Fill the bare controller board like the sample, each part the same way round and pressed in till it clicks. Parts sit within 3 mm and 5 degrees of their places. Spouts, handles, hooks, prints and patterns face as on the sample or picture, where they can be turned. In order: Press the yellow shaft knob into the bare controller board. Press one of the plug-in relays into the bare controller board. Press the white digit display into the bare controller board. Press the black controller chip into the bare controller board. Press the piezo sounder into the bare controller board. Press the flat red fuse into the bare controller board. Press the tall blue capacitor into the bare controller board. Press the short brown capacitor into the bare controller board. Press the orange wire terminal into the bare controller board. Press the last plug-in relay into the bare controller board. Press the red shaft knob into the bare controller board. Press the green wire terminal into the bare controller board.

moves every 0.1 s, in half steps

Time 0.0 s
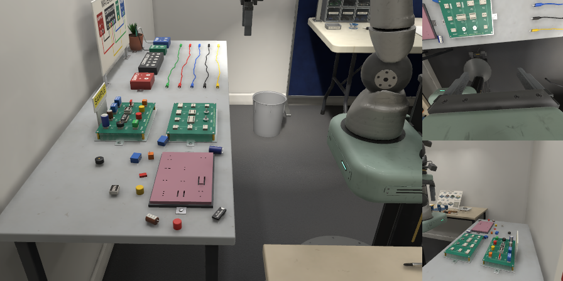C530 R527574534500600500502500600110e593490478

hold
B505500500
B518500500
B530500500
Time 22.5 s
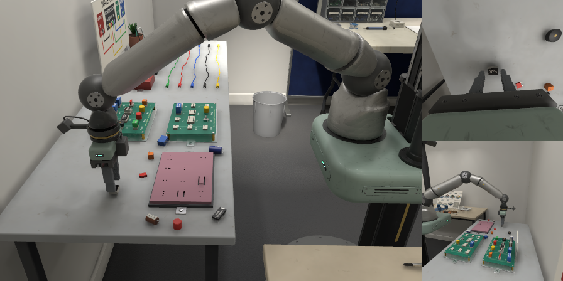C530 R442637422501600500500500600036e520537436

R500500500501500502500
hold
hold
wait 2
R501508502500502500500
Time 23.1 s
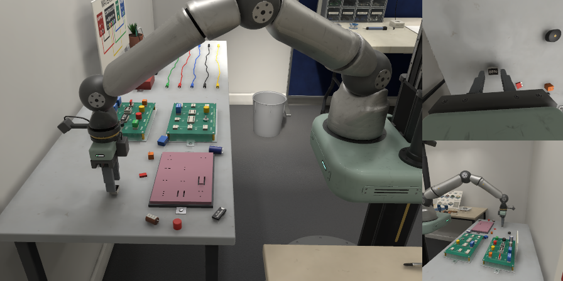C530 R442637422500600500500500600036e521536435

R501516502
R499518503500502500500
R500514500
R500508500
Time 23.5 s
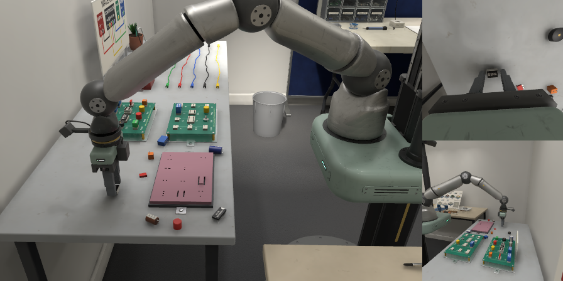C530 R442640422500600500501500600036e520538435

hold
hold
hold
R500500500500500500464
hold
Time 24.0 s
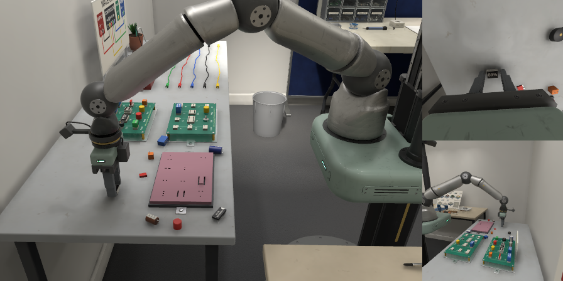C530 R442641422500600500501500600034e520538435

hold
hold
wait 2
R508490520
R520478544
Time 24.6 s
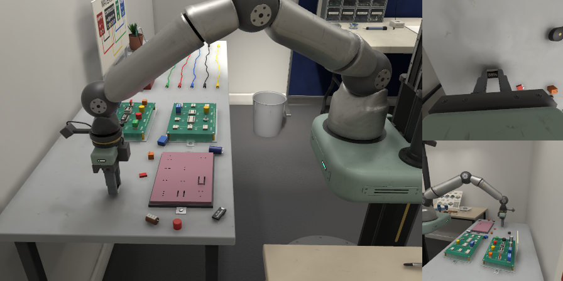C530 R442640423500600500501500600024e520537436

R533470573
R541472593
R547474606
R550478609
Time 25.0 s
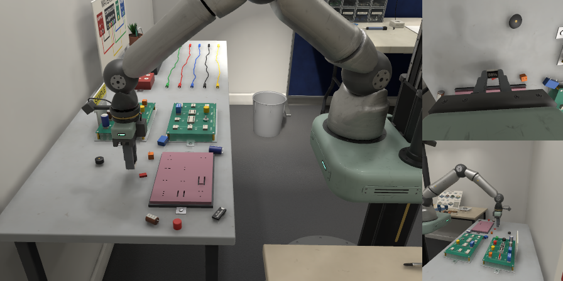C530 R451634443499600500501500600024e526524446

R552480613500502500500
R551484613
R551486613
R549488612
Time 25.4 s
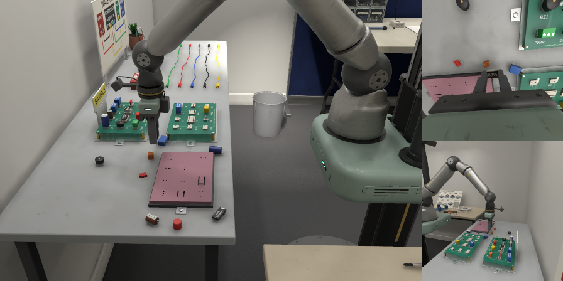C530 R462630467499600500502500600024e532514458

R551490613
R551492613
R551496613
R549500612e515490546
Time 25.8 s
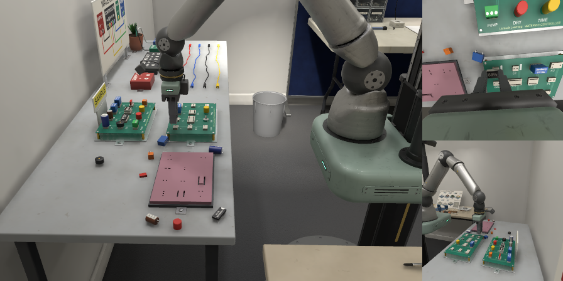C530 R473629492499600499502501600024e537509470

R548504610e510494546
R546506600
R535510579500502500500
R524512553
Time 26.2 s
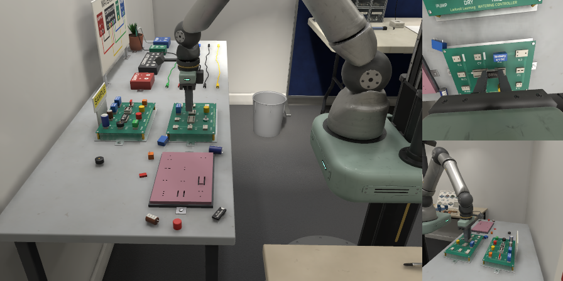C530 R483630514499600499503501600024e539509480

R511510526
hold
hold
hold
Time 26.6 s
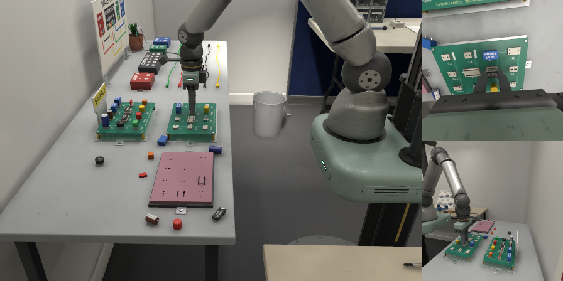C530 R484631517499600500503500600024e539509482

R500502500
R499504498
R499504498
R500504500
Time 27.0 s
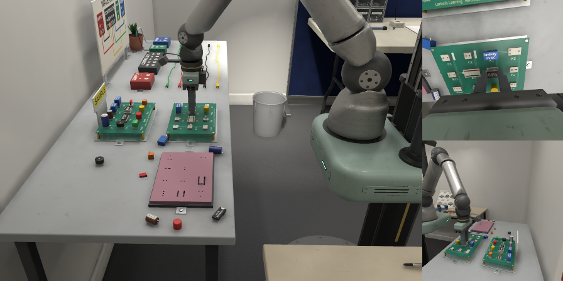C530 R484632517499600500503500600024e539509482

R500506500
R500506500
hold
hold
hold
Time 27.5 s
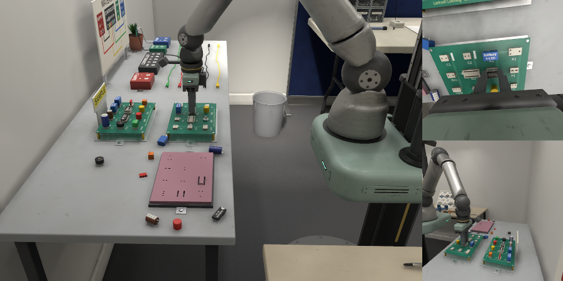C530 R484633517499600499503501600024e538510482

R500504500
R500510500
R500514500
R500518500
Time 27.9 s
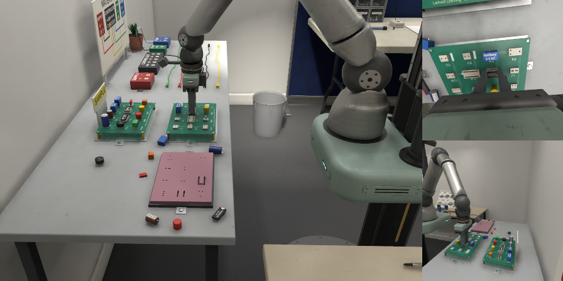C530 R484633517499600500503500600024e538510482

R500524500
R500528500
hold
R500528500
hold
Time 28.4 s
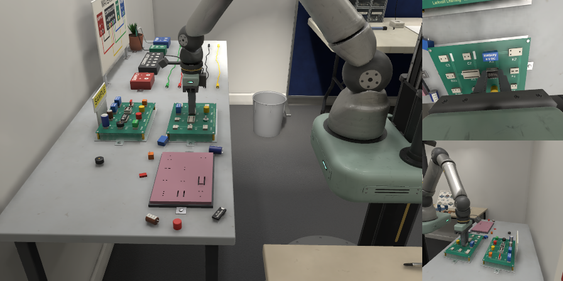C530 R484634517499600500503500600024e538510483

hold
R500518500
R500510500
R500504500
R500500500
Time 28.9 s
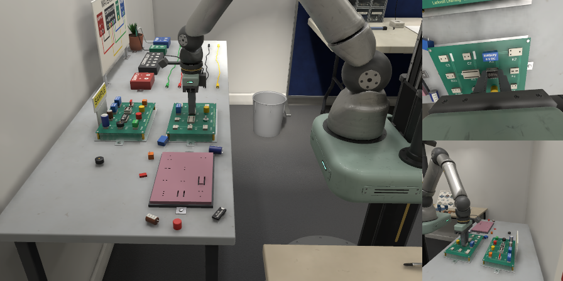C530 R484634517499600500503500600024e538510483

R500498500
hold
hold
R500498500499500498522
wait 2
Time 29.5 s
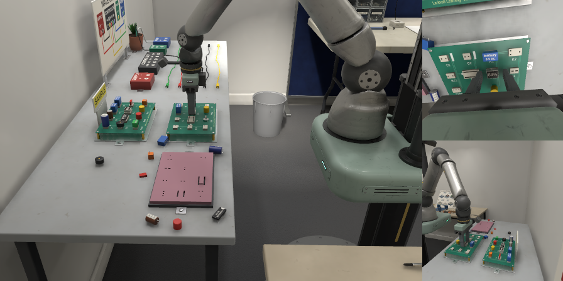C530 R484633517500600499503501600046e538510483

hold
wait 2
R502490488
R506478472501504502500
R509476440501508502500
